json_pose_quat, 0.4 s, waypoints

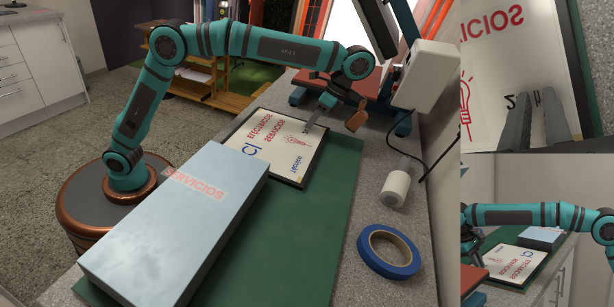R 823 -42 44, -35 -5 -94, 33 93 -18, 14. Camera 651 -794 474, -9 77 -63, 99 16 5
{"arm": {"position": [0.823, -0.042, 0.044], "rotation": [0.169, -0.180, -0.967, 0.060], "gripper": 0.014}}

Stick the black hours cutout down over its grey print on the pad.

{"arm": {"position": [0.823, -0.043, 0.048], "rotation": [0.168, -0.181, -0.967, 0.057]}}
